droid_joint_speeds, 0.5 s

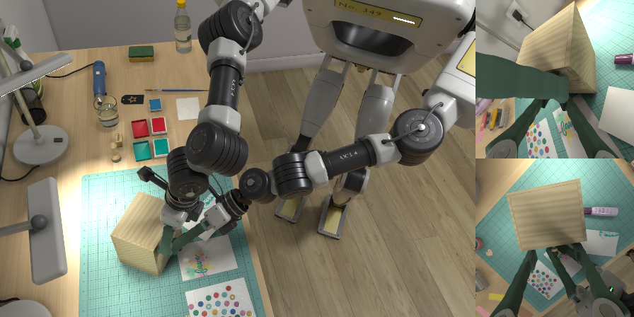R joints 132 -2 -135 31 -76 33 32, 769 -255 127, 1 -17 -98, -100 -4 0, 80. L joints 103 -14 -91 44 -20 -19 -156, 770 -254 70, 57 -58 -59, -73 -3 -68, 14. Torso joints 308. Camera 1182 35 993, -60 -22 -77, -39 92 5

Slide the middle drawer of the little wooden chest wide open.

[0.01, 0.05, 0.02, 0.03, 0.01, -0.03, -0.02, 0.35, 0.00, 0.00, 0.00, -0.01, 0.01, 0.00, 0.00, 0.92, 0.000]
